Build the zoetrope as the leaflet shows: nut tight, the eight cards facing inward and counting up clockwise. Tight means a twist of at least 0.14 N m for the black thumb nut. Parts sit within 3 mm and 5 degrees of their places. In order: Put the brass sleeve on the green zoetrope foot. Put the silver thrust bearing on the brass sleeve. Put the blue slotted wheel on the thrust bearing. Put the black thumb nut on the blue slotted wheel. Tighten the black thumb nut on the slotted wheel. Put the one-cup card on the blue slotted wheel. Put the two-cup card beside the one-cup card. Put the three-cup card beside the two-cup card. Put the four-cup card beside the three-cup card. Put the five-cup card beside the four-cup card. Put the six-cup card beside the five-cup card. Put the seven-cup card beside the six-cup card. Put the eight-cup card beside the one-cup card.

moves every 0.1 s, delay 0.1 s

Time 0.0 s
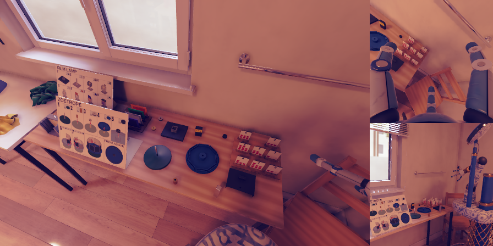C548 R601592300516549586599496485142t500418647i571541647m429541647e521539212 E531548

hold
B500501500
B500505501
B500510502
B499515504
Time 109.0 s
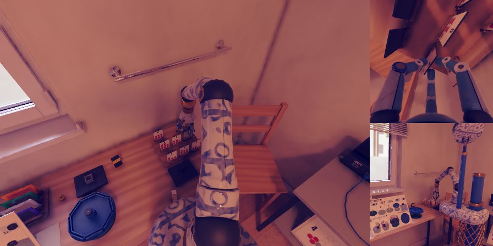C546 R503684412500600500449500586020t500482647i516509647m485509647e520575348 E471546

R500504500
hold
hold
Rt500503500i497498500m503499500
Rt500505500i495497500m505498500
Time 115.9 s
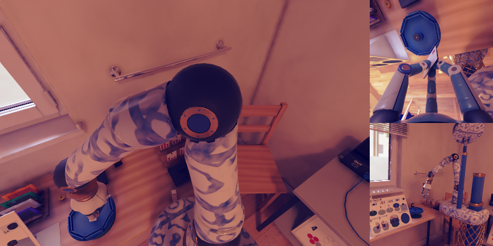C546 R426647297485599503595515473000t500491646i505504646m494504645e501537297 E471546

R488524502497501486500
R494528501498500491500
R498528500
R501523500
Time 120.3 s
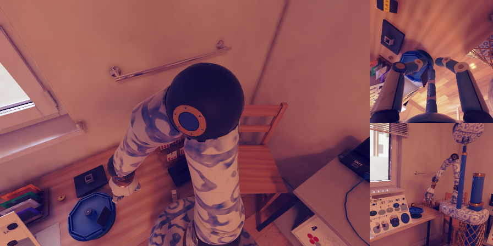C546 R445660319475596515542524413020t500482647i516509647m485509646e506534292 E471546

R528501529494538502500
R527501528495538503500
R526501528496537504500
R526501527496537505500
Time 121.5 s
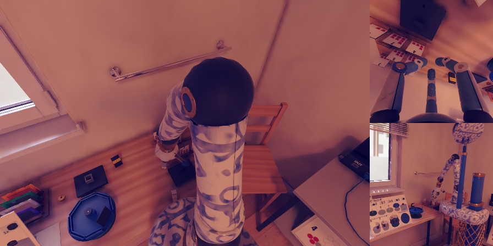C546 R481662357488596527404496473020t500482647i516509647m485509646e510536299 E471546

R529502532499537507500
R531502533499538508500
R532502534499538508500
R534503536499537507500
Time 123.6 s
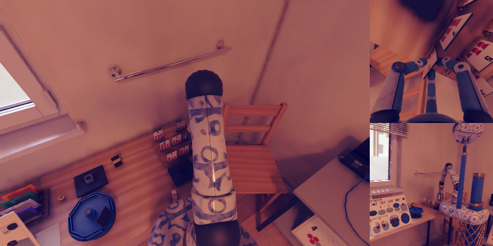C546 R514685393500600500449500586019t500482647i515509647m485509647e510562339 E471546

Rt500506500i495497500m504497500
Rt500506500i495497500m505497500
Rt500506500i495497500m505497500
Rt500504500i494497500m505497500
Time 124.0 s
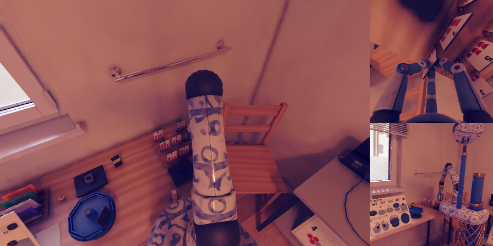C546 R514685393500600500449500586007t500489647i510506648m490506647e510562339 E471546

Rt500500499i494496499m501499499
Rt500507497i493495496m506495496
Rt500515492i485490489m516490489
Rt500523486i478486481m523486482
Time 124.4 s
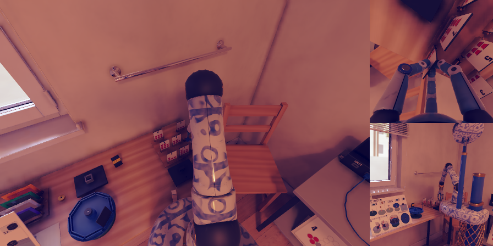C546 R514685393500600500449500586001t500491647i506505647m493505646e510562339 E471546

Rt500523485i477484480m524485481
hold
Rt500522486m524485481
Rt500522487i478483481
hold
R500498500
R500491500
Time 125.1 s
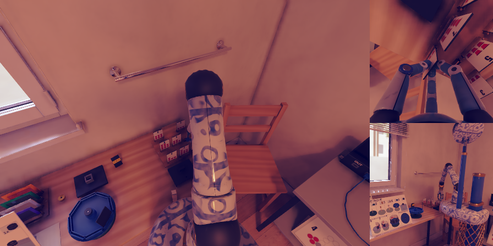C546 R514685393500600500449500586000t500492647i505504646m495505645e510562338 E471546

R500483499501501500500
R500471495507500500500
R500461490513499500500
R499452483519498500500t499522486i479483481
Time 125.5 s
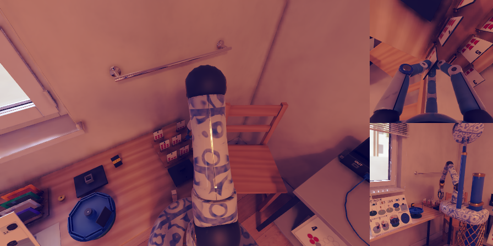C546 R514673392500599510449491585000t500492647i505504646m495505645e511552328 E471546

R496447478523495500500i476485480
R487450472516487499500
R477458468506480497500
R467471463500475495500
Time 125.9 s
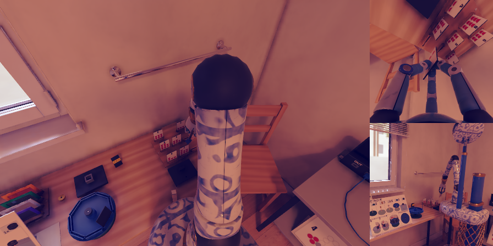C546 R508652381497594533434473570000t500492647i505505646m495505645e513536301 E471546

R462483458498471494500
R460492455498467494500
R460497456499464493500
R461499457499463493500
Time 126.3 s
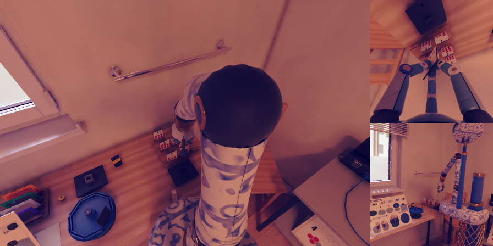C546 R491647362492595531407481532000t500492647i505505646m495505645e514533285 E471546

R461500458499462494500
R463500460500462494500
R464500461501462494500
R465500462501462495500
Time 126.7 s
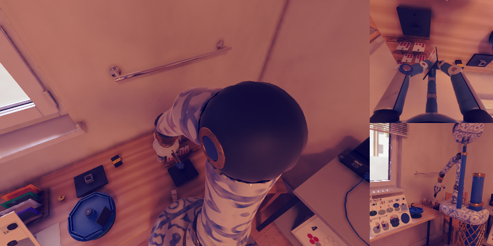C546 R475646344486595526403492477000t500492647i505505646m495505645e515532276 E471546

R466500463501462495500
R465500464502461495500
R465500464502461496500
R465500464502462496500
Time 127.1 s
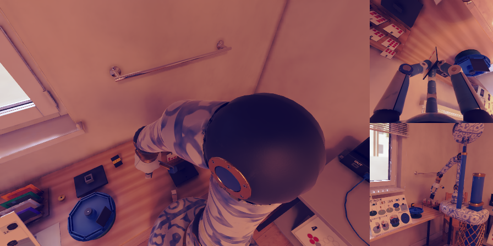C546 R460646328480596520431501428000t500492647i505505646m495505645e515532272 E471546

R465500463503462497500
R463501461504462498500
R462501460504462498500
R459500459503462498500
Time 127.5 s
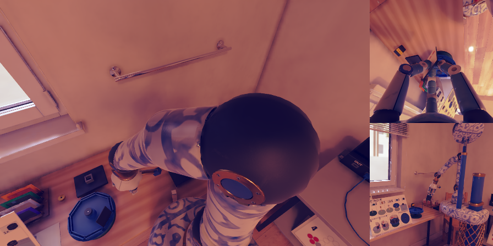C546 R444646311475596514480509402000t500492647i505505646m495505645e513532273 E471546

R457499459502463497500
R458499461502467496500
R461500463502472497500
R468500469502479498500
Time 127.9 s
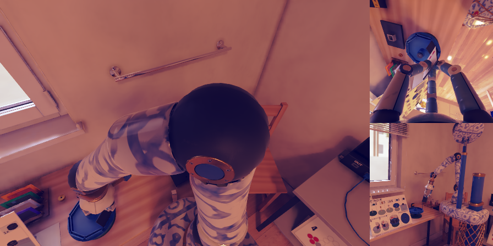C546 R427646294475597507529514405000t500492647i505505646m495505645e504533279 E471546

R475500475502485498500
R482500482501490499500
R488500489501494500500
R495500494500497500500
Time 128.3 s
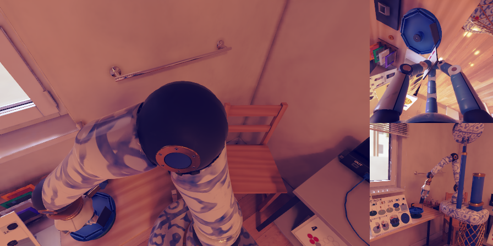C546 R419646286476597505544516412000t500492647i505505646m495505645e497534281 E471546

hold
hold
hold
R495503500499499494500
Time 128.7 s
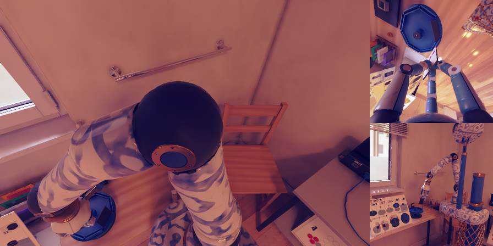C546 R418646285477597505545515412000t500492647i505505646m495505645e497535282 E471546

R491508500499498488500
R489517501498498485500
R490523501498499486500
R494526501499499492500
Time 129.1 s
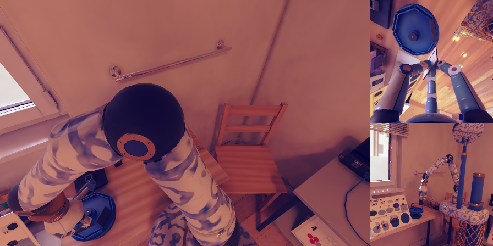C546 R415653286496600502549503413000t500492647i505505646m495505645e482541289 E471546

R498527500
R501523499
R500518500
R500512500
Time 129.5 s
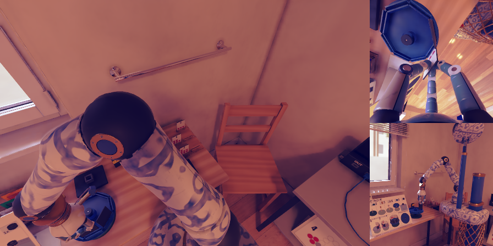C546 R414663286498600502550502413000t500492647i505505646m495505645e475545291 E471546

R501507500
R501503500
R500501500
hold
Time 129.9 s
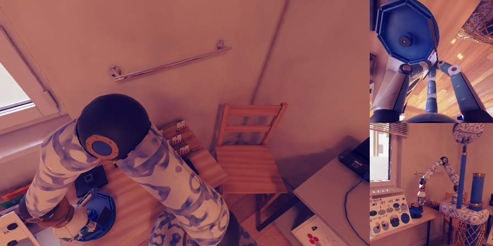C546 R414665286498600502550503413000t500492647i505505646m495505645e474546292 E471546

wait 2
R500501501500502499500
R499502501
R499504501500501500500
R500505501
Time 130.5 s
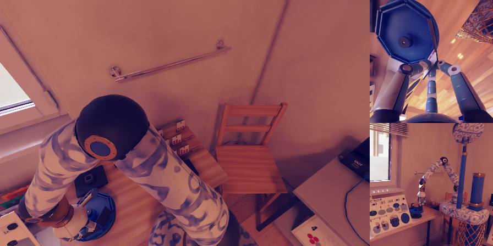C546 R414666286499600502548502412000t500492647i505505646m495505645e473547292 E471546

R501505500
R500505500
R500505500
R500505500
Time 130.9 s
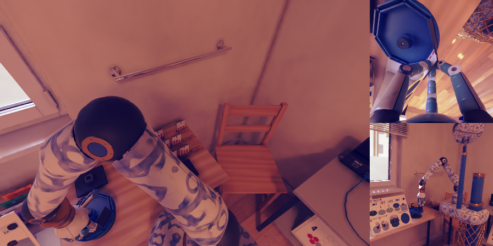C546 R414668286499600502548502412000t500492647i505505646m495505645e471548292 E471546

R500504500
R500503500
R500502500
hold
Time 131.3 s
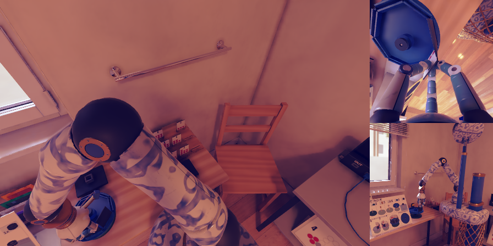C546 R414670286499600502548502412000t500492647i505505646m495505645e470548292 E471546

R500500500
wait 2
R500500500t500512494i487492491m513492492
Rt500500501i499500500m501500500
Rt500499500i501500500m499500500
Rt500499499i501500499m499500499
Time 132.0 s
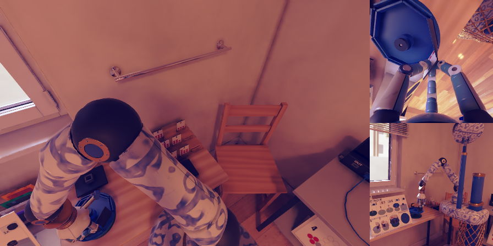C546 R414671286499600502548502412002t500490648i506506647m494506646e470548292 E471546

R500500500500501500500t500499499i501500499m499500499
R500498500t500498499i502501499m498501499
R500491500t500492499i508504500m493503500
R502483502i507503500m493503501
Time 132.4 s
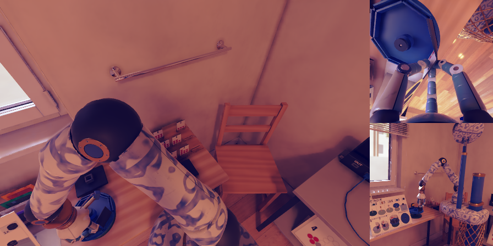C546 R414670286499600502547502412006t500487647i508507646m492506645e471548292 E471546

R507475509500504504500t500495500i506502501m494502501
R513473518500511509500t500499500
R523483532501519516500
R530495544501526520500t500501500i501500500
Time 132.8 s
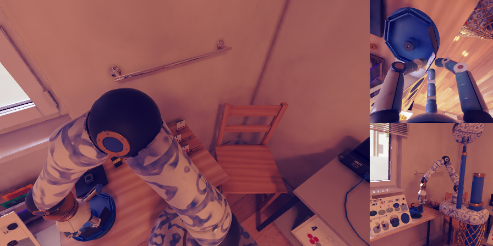C546 R418660292489599503536507407019t500481646i515509647m485509646e486539290 E471546

R533501550500532516500
R533503553498536509500
R531504553496538504500
R530504553495539503500
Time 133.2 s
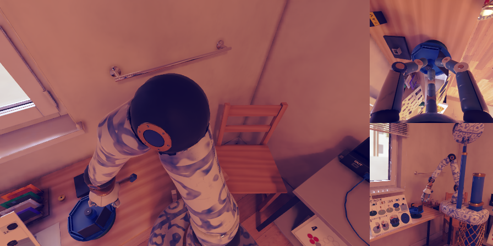C546 R431660314472595512486509401019t500482646i515509647m485509646e496536290 E471546

R529503552495538503500
R528503551495538503500
R528503551496539503500
R528503551496539504500
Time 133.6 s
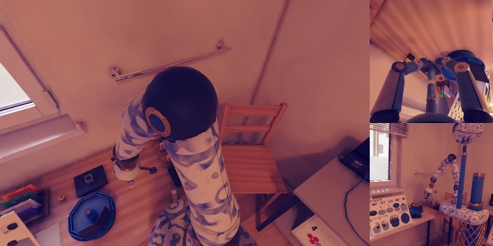C546 R444662337476595519434498425019t500482646i515509647m485509646e497537295 E471546

R528503551496538505500
R529504552496538506500
R529504553497538506500
R529504554497538506500
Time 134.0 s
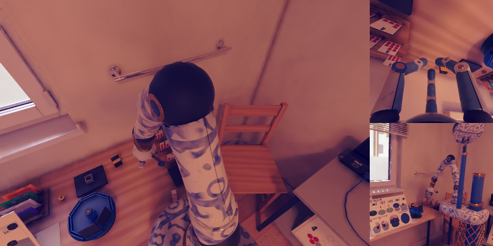C546 R457663360481595525404488474019t500482646i515509647m485509646e497540304 E471546

R530504554497537507500e495511523
R531504555498536508500
R530504555498534509500
R531504555497532509500
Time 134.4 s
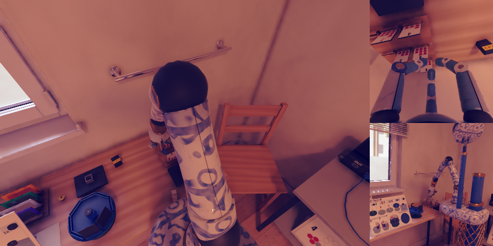C546 R471665384485594529407477529019t500482646i515509647m485509646e497546316 E471546

R531503556496529509500
R530503555494527508500
R528503552493523506500
R526503548494520504500
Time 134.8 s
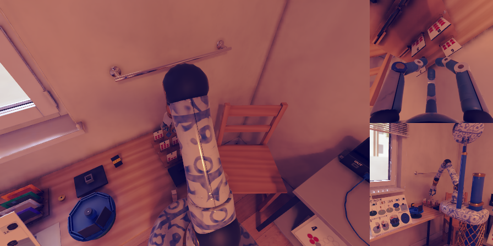C546 R484667408486595527432471567019t500482646i515509647m485509646e499556330 E471546

R522502540496515503500
R517502531497511502500
R512501522499508501500
R507501514500504501500
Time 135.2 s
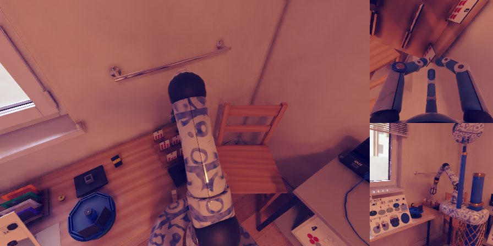C546 R493668423488597523449474582019t500482646i515509647m485509646e500566340 E471546

R503500507
R501500502501501500500
hold
hold
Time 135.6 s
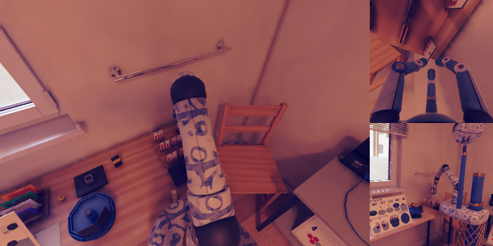C546 R494668426488596524451473583019t500482646i515509647m485509646e501567341 E471546

R498505507495500497500
R495513513489499495500
R493523514485499492500
R495528511484500491500
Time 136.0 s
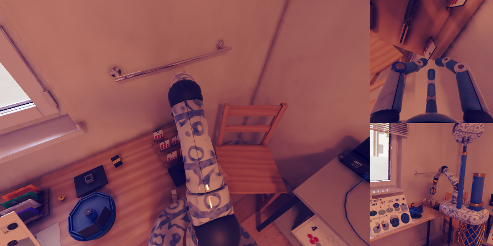C546 R493672429493599513450485585019t500482646i515509647m485509646e498581348 E471546

R497528505489501494500
R500524501
R500515500
R500509500
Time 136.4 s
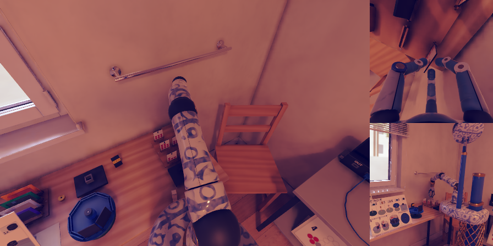C546 R492683431500600499450501586019t500482646i515509647m485509646e497596354 E471546

R500505500
R500501500
hold
hold
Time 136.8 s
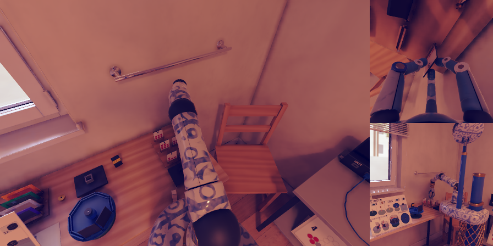C546 R492685431500600500450500586019t500482646i515509647m485509646e497597354 E471546

Rt500502500i497498500m502499500
Rt500504500i496497500m504498500
R500500500t500505500i495497500
Rt500505500i495497500m504498500
Rt500505500i495497500m504498500
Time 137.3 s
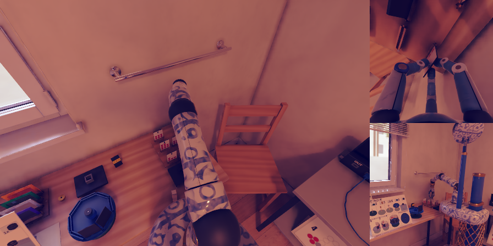C546 R492685431500600500450500586010t500487646i511506647m489507646e497597354 E471546

Rt500505500i495497500m504497500
Rt500499500m504497500
Ri500500499m504497500
Rm505497500
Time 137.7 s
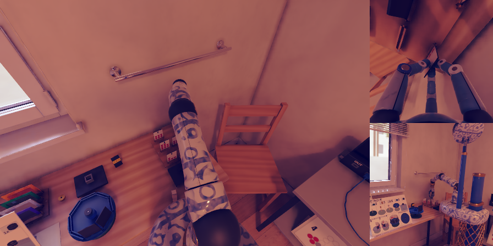C546 R492685431500600500450500586004t500487647i507505647m492505647e497596354 E471546

Rt500507497i493495496m505497496
Rt500515493i482490489m514491489
Rt500522488i474485481m522487481
Rt500521487i474485479m524486480
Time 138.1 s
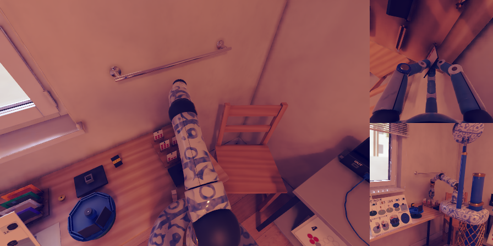C546 R492685431500600500450500586000t500490646i505504646m494504646e497597354 E471546

hold
hold
R500491500t500520488
R500480499501500501500
R502468495507500504500
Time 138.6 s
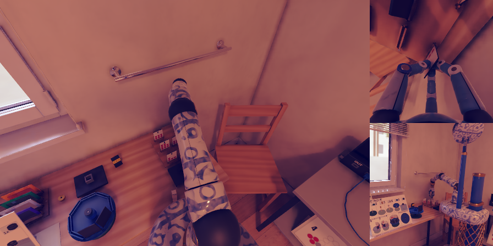C546 R492681431499600501450499586000t500491646i505504646m494504646e497593353 E471546

R505460489514499507500
R506450481521498510500e509418457
R503446475523496511500e519421448
R493450466515493506500
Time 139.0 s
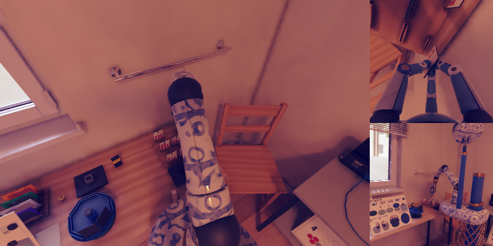C546 R494660425485595529449468580000t500491646i505504646m494504646e502561336 E471546

R481459460506489499500
R471472455501486495500
R468483450500484494500
R467491447500483493500
